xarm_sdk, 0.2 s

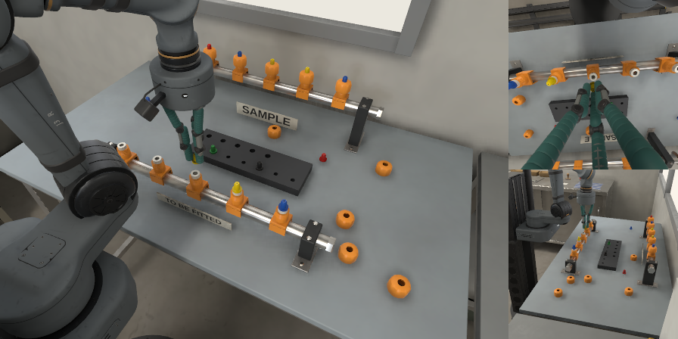R 385 -68 154, 0 0 -100, -58 81 0, 11. Base. Camera -2 -379 600, 64 30 -71, 43 -90 1
arm.set_servo_cartesian([385.3, -67.8, 153.9, 179.8, 0.1, -144.2])
arm.set_gripper_position(71)
base.move(0.0, 0.0, 0.0)

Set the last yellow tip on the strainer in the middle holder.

arm.set_servo_cartesian([377.4, -67.1, 142.4, 180.0, 0.5, -144.2])
arm.set_gripper_position(60)
base.move(0.0, 0.2, 0.0)
